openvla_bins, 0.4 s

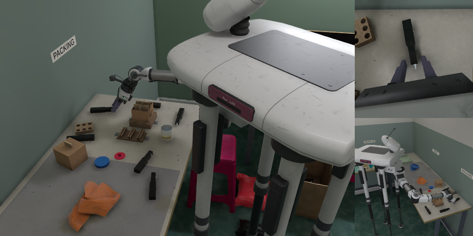R -318 -55 1642, -56 71 43, -9 -57 82, 38. Base. Camera 915, -2 -82 -57

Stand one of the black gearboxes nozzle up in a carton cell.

128 128 128 128 129 128 0 128 128 128
